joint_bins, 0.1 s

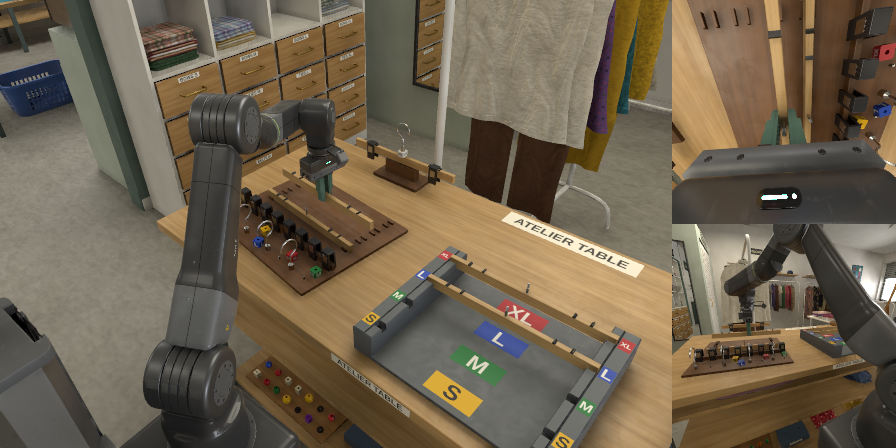R joints -27 48 56 0 76 -54, 648 221 90, 0 0 -100, -99 16 0, 11. Torso joints 343. Base. Camera -177 -564 834, 59 54 -59, 65 -76 -5

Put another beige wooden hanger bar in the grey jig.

133 121 138 128 126 122 0 128 128 128 128
